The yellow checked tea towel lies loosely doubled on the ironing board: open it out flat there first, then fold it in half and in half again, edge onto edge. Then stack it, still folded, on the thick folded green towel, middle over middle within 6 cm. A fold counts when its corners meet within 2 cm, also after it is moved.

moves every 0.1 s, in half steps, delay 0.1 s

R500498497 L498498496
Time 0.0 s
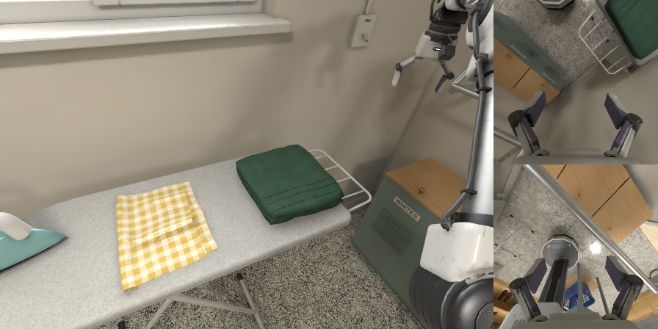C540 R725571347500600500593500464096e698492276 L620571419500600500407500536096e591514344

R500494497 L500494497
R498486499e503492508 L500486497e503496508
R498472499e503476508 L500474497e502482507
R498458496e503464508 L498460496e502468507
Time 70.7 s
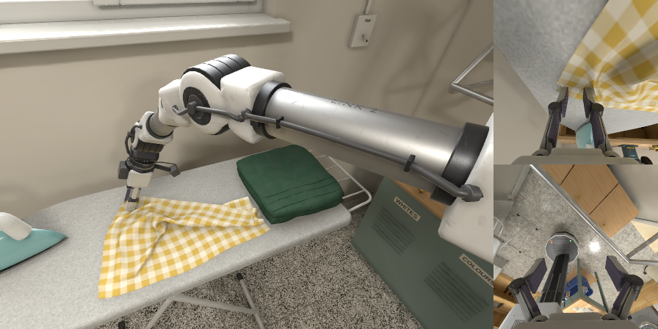C540 R725533347500600500593500464096e699454277 L426641372462592488537503407039e494543337

L501500508
hold
L501500498500500500500
L501502498497500500500
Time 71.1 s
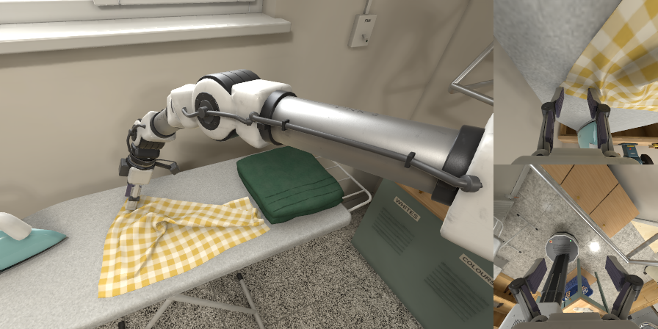C540 R725533347500600500593500464096e699454277 L426641374462591486537501407042e497548340

hold
hold
hold
hold
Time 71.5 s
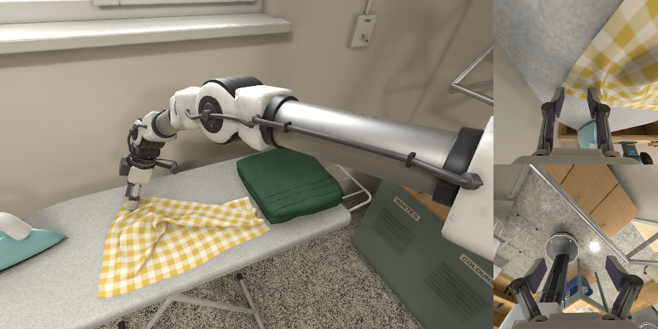C540 R725533347500600500593500464096e699454277 L425641374462591485537500407041e498550340

L501498496497500497500
L501496496493500496500
L503496497
hold
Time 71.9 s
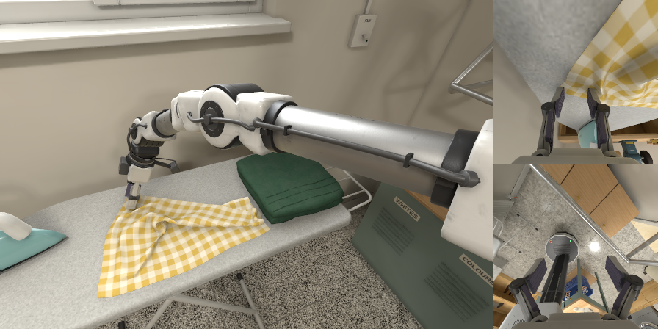C540 R725533347500600500593500464096e699454277 L425641375463591482537497407041e499553340

hold
hold
L502496501499502502490
L500494506499504504490
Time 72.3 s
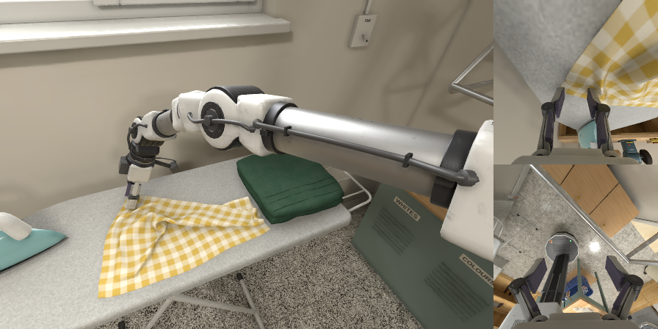C540 R725533347500600500593500464096e699454276 L425641375463591482537497407041e499554340

L500498503502504504490
L503500497507502504497
L504502493
L504500493
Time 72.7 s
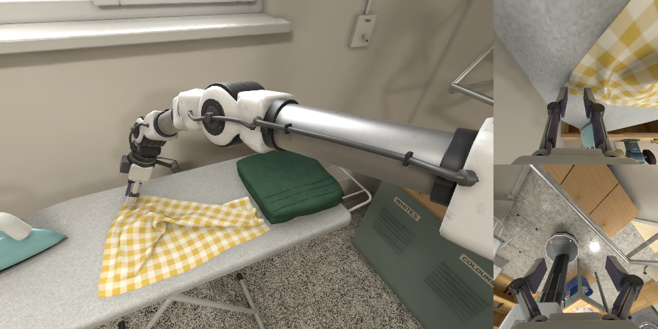C540 R725533347500600500593500464096e699454277 L425641376460591485535500406029e499552341

hold
hold
hold
L502500494500500500490
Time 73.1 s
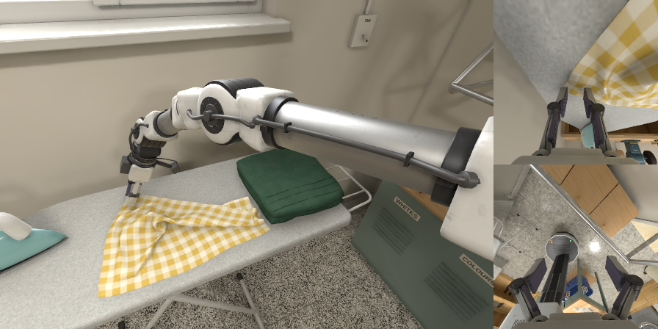C540 R725533347500600500593500464096e699454277 L425641376460591486534500406029e499551341

L502500494500500500490
L502500494500500500490
L502500494500498500491
L502500494500498500491
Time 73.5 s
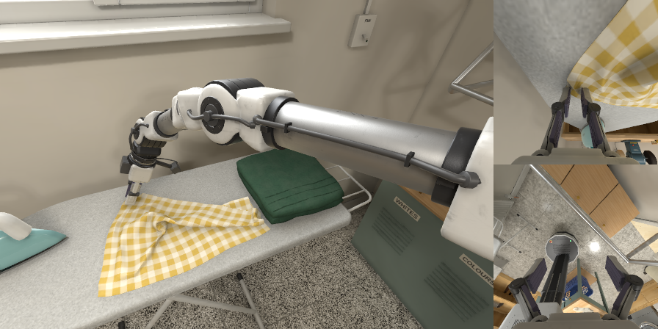C540 R725533347500600500593500464096e699454277 L425641376460590486534500406016e499551341

L502500494500500500495
L502500494500500500495
hold
hold
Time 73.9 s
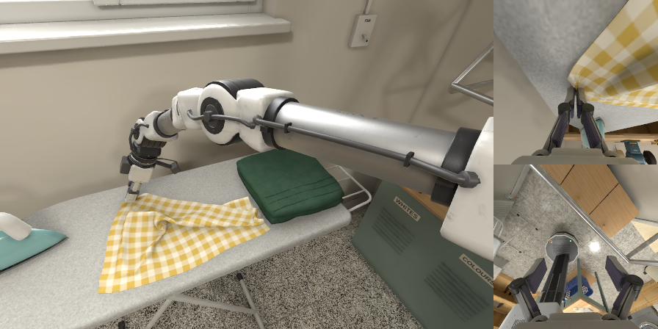C540 R725533347500600500593500464096e699454277 L425641376460591485535500406003e499551341

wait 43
L503474487496508489500
L503450479494514476500
L501434456493520465500
L502430433493524457500
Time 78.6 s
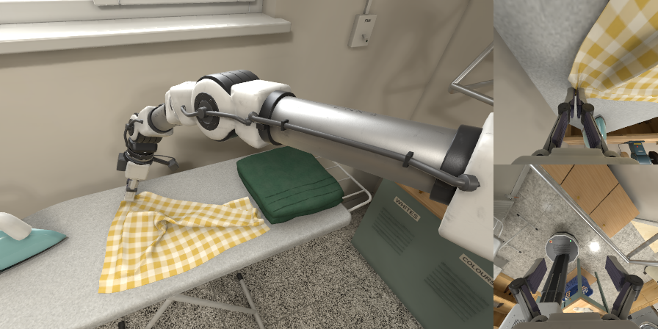C540 R725533348500600500593500464096e699454277 L425637375466593485530496405003e496547339

L504434413491528450500
L504440400491530447500
L508452393494530449500
L513468387497530452500
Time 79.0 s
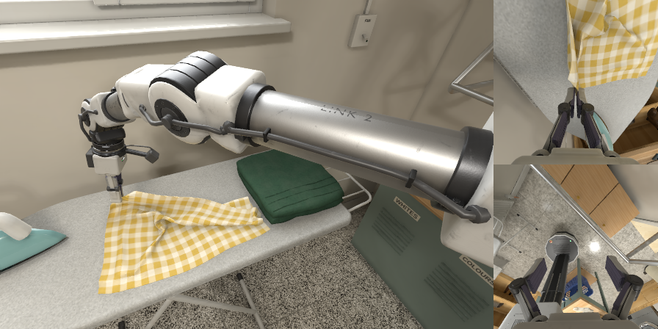C540 R725533347500600500593500464096e699454276 L424624360495599484508484402003e486540326

L519490384500532455500
L523510385501532459500
L525528392503532466500e483516456
L523540403507530474500e484516454
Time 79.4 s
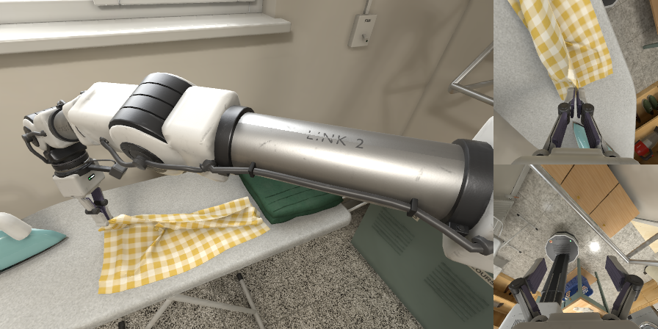C540 R725533347500600500593500464096e699454277 L426622339522596482481486403003e479543312

L521546415507528480500e483528446
L519550429507526482500e487546441
L516550442506522487500e494558452
L515544455505518488500
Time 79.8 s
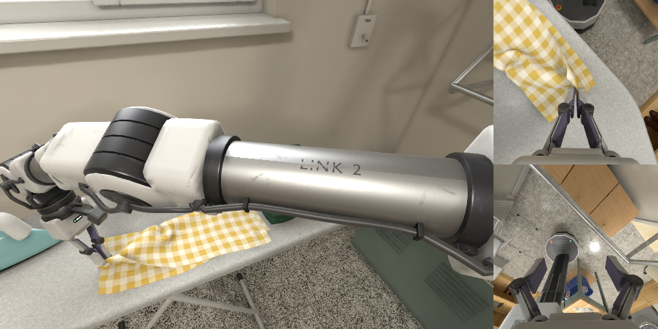C540 R725533347500600500593500464096e699455277 L430632322534592481460496408003e476548301

L512526474502512494500
hold
hold
hold
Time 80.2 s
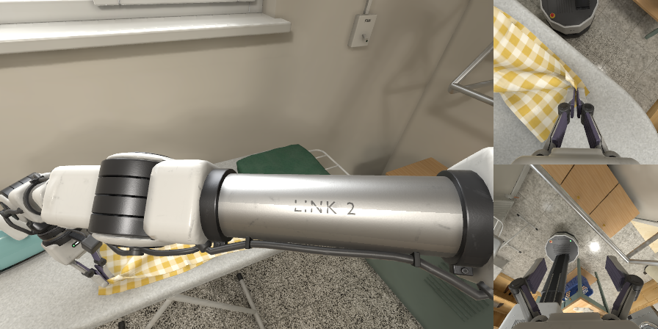C540 R725533347500600500593500464096e699455277 L431639316537591480452500412003e476555297

hold
hold
L503496497500500500531
hold
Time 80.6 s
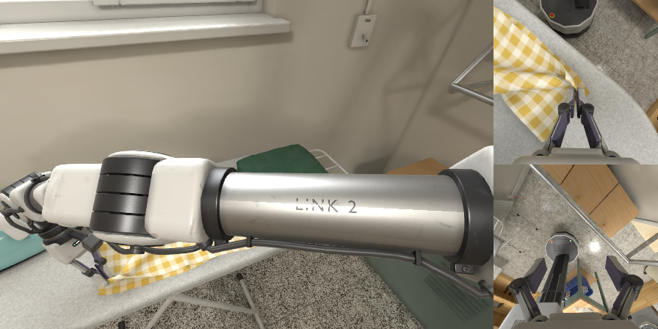C540 R725533347500600500593500464096e699455277 L431639316536591480452500412003e476555297

hold
hold
hold
hold
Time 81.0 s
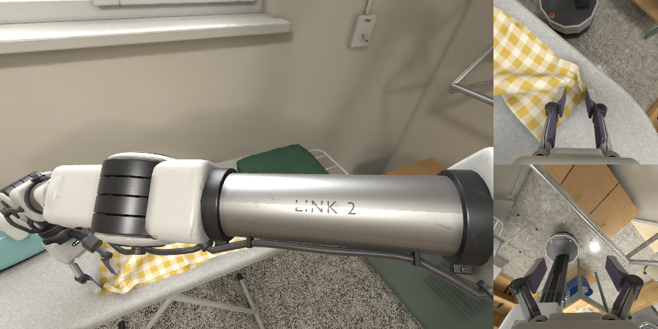C540 R725533347500600500593500464096e699455277 L431639317536591480452500412034e476556297

L504482493500504497500
L502454489497512495500
L502432491494518492500
L520432523491524489500
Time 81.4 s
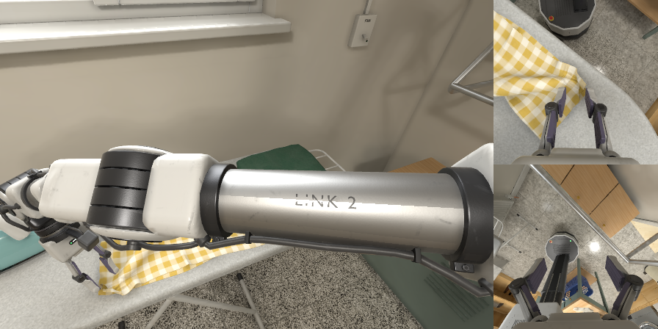C540 R725533347500600500593500464096e699455277 L431635316537590478449500414034e475552298

L541444557489528488500
L549458569492526491500
L543466561495522493500e518470558
L538474551497518495500e524474564
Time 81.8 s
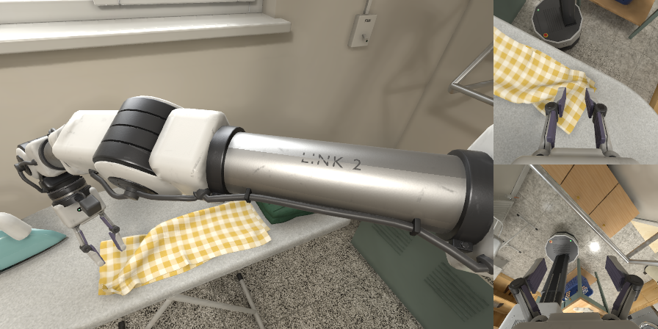C540 R725533347500600500593500464096e699455277 L436624325538586465434499425034e477545308

L539478550497518495500e522482554
L542478552498518496500e513486530
L542472555498518499500e508482518
L548470555498520499500
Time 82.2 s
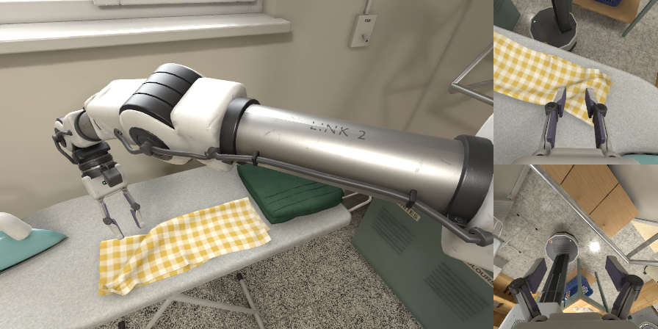C540 R725533347500600500593500464096e699455277 L443620337536583458424500434034e481540318

L560464565500524500500
L569458573501528498500
L573454574501530498500
L570458563501526498500
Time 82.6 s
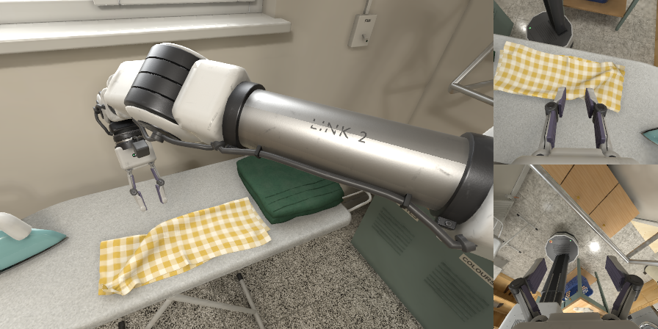C540 R725533347500600500593500464096e699455277 L454614352529583452414499448034e483535321

L546474535501514498500
hold
hold
L499498492
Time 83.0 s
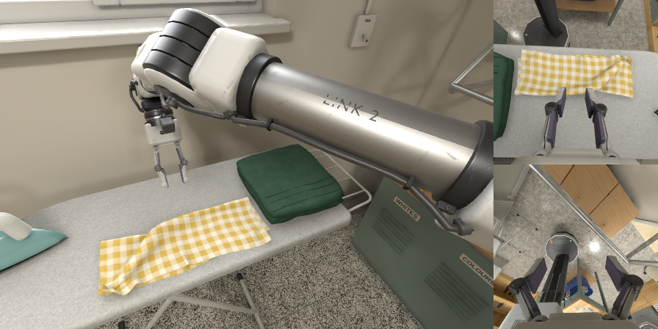C540 R725533348500600500593500464096e699454276 L463608361522583449409499459034e487529327

hold
L504496495500500500493
L532512496502502501500
L569536497503502503500
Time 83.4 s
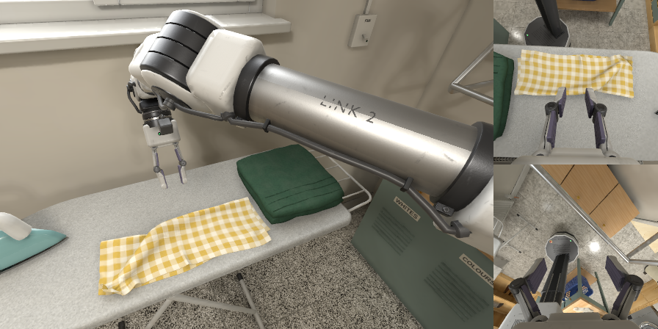C540 R725533347500600500593500464096e699455276 L463609361523583449409500459029e487529327

L593552496505504504500
L599556496505504504500
L600556497507502504500
L600556497510502504500
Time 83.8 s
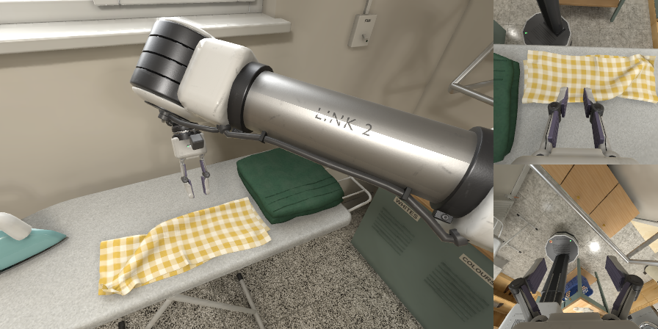C540 R725533347500600500593500464096e699454276 L479619361519584450408498462027e484530324

L599554496514502502500
L593550494516500503500
L576546492514500502500
L551542494511500499500
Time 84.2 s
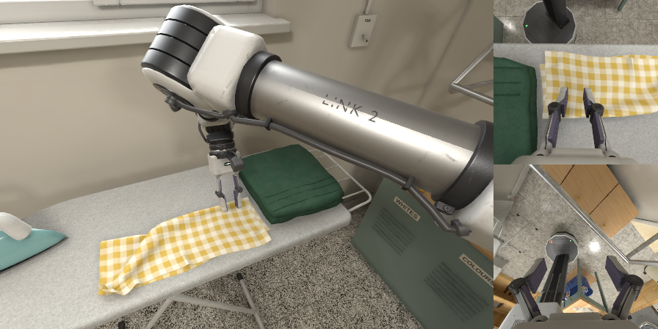C540 R725533347500600500593500464096e699455277 L499630361516588456407498463027e487528327

L527540494
L511540496503498500500
L503528497
hold
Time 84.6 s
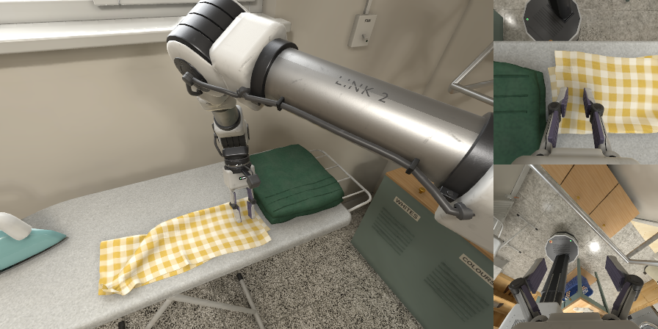C540 R725533347500600500593500464096e699454276 L506639361516590460407500463027e494526336

L500500497503500500500
hold
hold
L498498514500500500504
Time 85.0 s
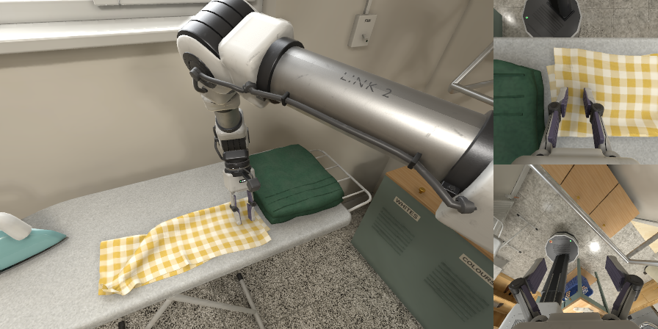C540 R725533347500600500593500464096e699454276 L506641361516591461407500463027e495526338

L498498533
L497498543
L500498540
L500498524
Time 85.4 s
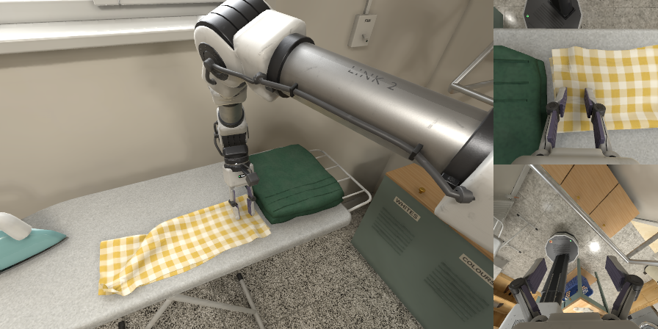C540 R725533347500600500593500464096e699455277 L505641366516590460407500463031e501526344

L501492508
L494462498498498499500
L485428493494498498500
L457418486491498498500
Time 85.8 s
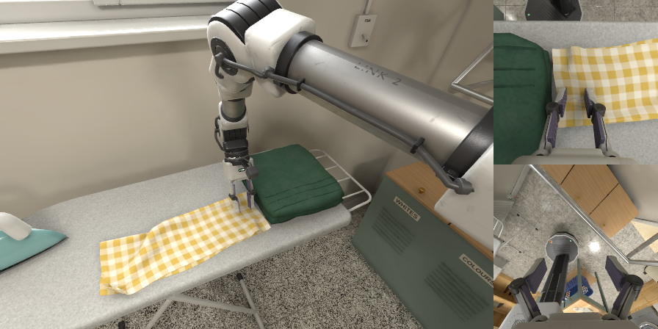C540 R725533347500600500593500464096e699454276 L505638370516590460407500463031e502525345

L426426481490498496500
L406436477490498496500
L399440476490498496500
L398442474490498496500
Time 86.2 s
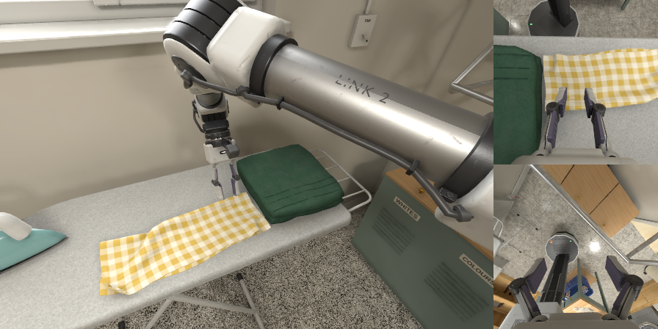C540 R725533347500600500593500464096e699454276 L492624368519588456408501461031e491525332

L398442474489498498500
L400442474489498498500
L408444475489498498500
L442462481
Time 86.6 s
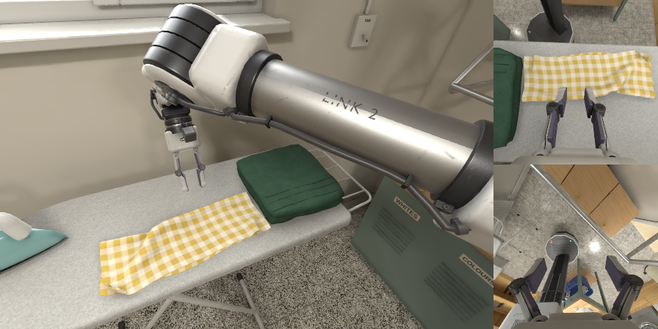C540 R725533347500600500593500464096e699455276 L470613364523584451409501459031e488528328

L477482490
hold
hold
hold
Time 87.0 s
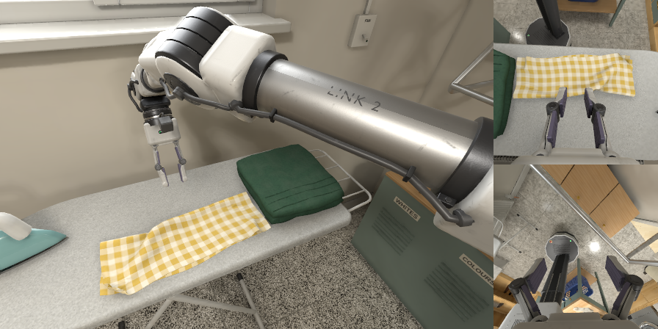C540 R725533347500600500593500464096e699454276 L463609362524582448409500459031e490529331

hold
hold
L502496494
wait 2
L479516466500508500492
L455536437502514501500
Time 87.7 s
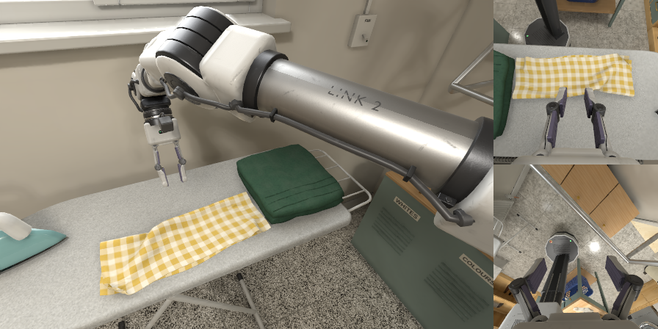C540 R725533347500600500593500464096e699454276 L462609362523582448409500459031e490529331

L442548423503516500500
L442546423503516500500
L442546423500518500500
L444544427500518500500
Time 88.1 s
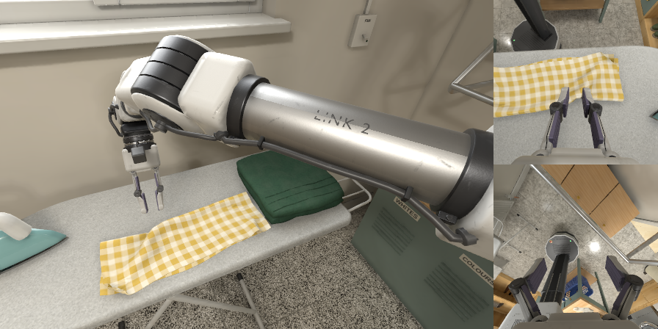C540 R725533347500600500593500464096e699454276 L450619347518583447405501470023e484535323

L444544427502518501500
L444544427503518503500
L447542430503516503500
L454538437503514503500
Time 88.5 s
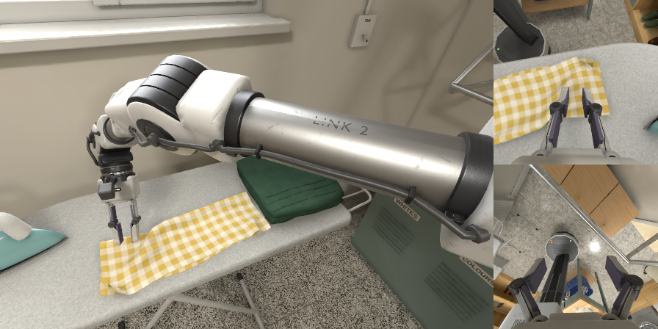C540 R725533347500600500593500464096e699455277 L438629333511583445402501482023e482539320

L470534455505512504500
L485534474
L496532489
L500534494502502501500
